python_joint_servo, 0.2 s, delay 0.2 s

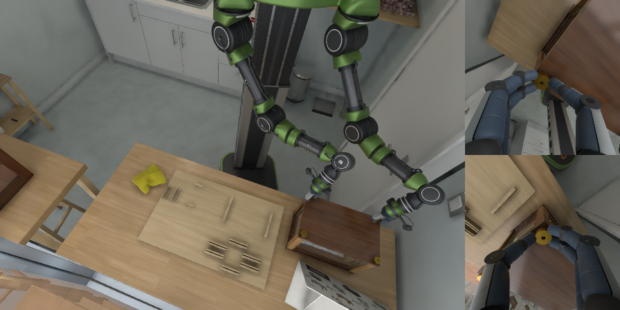R joints -45 37 66 -41 -106 -91, 549 145 1068, 0 1 -100, -58 82 0, 17, tips 0 -18 145, 12 16 146, -12 17 146. L joints 25 41 60 40 -108 85, 653 417 1069, 0 1 -100, 18 -98 -1, 16, tips 0 18 144, 12 -16 145, -12 -16 146. Torso joints 786. Base. Camera 973 -273 2038, -55 7 -83, 3 100 6
right.servo_j([-0.783, 0.646, 1.155, -0.719, -1.848, -1.587])
right.gripper.move(0.017)
right.move_thumb(0.000, -0.018, 0.145)
right.move_index(0.012, 0.016, 0.146)
right.move_middle(-0.012, 0.017, 0.146)
left.servo_j([0.439, 0.709, 1.049, 0.698, -1.877, 1.489])
left.gripper.move(0.016)
left.move_thumb(0.000, 0.018, 0.144)
left.move_index(0.012, -0.016, 0.145)
left.move_middle(-0.012, -0.016, 0.146)
torso.move(0.786)
base.move(0.000, 0.000, 0.000)

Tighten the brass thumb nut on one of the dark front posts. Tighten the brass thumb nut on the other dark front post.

right.servo_j([-0.780, 0.684, 1.092, -0.715, -1.926, -1.463])
right.gripper.move(0.026)
right.move_thumb(0.000, -0.022, 0.145)
right.move_index(0.012, 0.020, 0.146)
right.move_middle(-0.012, 0.022, 0.146)
left.servo_j([0.437, 0.752, 0.974, 0.686, -1.950, 1.351])
left.gripper.move(0.024)
left.move_thumb(0.000, 0.021, 0.144)
left.move_index(0.012, -0.020, 0.145)
left.move_middle(-0.012, -0.019, 0.146)
